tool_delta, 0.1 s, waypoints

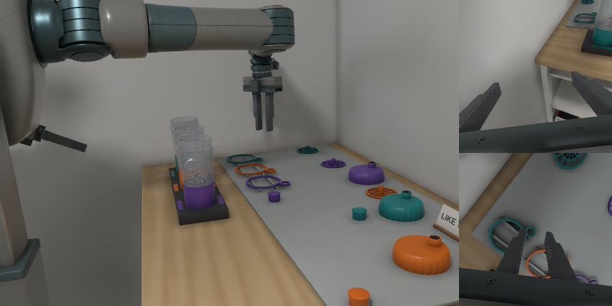R 94 301 1408, 0 100 0, 72 0 -69, 34. L -511 295 1319, 65 50 57, 66 0 -76, 128. Base. Camera 427, -2 26 96, 100 7 0

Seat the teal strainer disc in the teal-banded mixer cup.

R579530525500518502500 L500500500500500500500 B500500500
